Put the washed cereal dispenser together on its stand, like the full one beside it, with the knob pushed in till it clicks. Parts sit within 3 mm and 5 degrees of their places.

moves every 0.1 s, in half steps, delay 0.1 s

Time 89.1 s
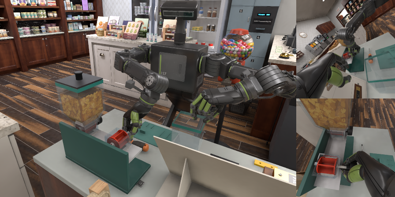C524 R488607399493580441435541563000t516546620i524551625m506553624r489543555l478542551e476556478 L547579390464593504593536490022t515471624i523435626m506435625r490460566l479461559e638565431

hold
R501496504
hold
hold
R499498504
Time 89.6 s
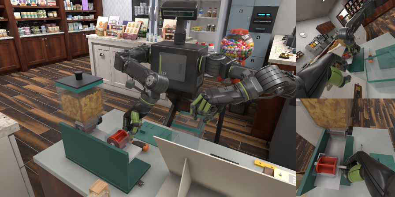C524 R488607399493580441435541563000t516546620i523552625m506553624r489543555l478542551e476556478 L547579390464593504593536490022t515471624i523435626m506435625r490460566l479461559e638565431

hold
Rt500508497i498492497m500493497
Rt500503499i500497499m500498499
Rt500499500i500501500m500501500
Rt500497500i500503500m500503500
Rt500495501i500505500m500504500
Rt499478503i500521500m500517500r500497503l501498502
Rt499462502i499532499m499526500r501496505l500499503
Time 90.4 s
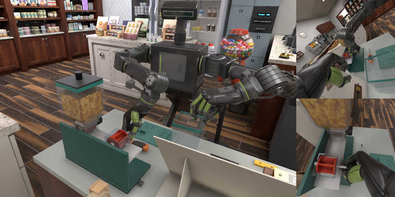C524 R488607399493580441435541563000t516542621i523555625m506557624r490543556l478542551e476556478 L547579390464593504593536490022t515471624i523435626m506435625r490460566l479461559e638565431

Rt499469501i499526499m500523500r500499505l501498506
Rt500485501i500519500m500512501r500500503
Rt500499501i501503501r500500503l500500503
Ri501498501l500500502
